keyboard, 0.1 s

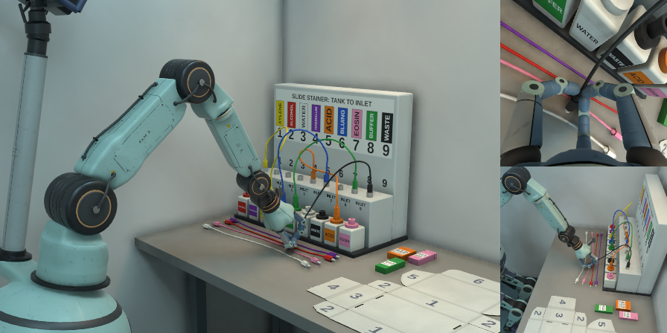R 128 584 1719, 48 79 39, 71 -8 -70, 4, tips 0 -14 132, 4 3 133, -9 6 130. Base. Camera 610, 0 21 98, 100 0 0

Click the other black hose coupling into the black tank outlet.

> a1 r12 s2 i1 l2 x4
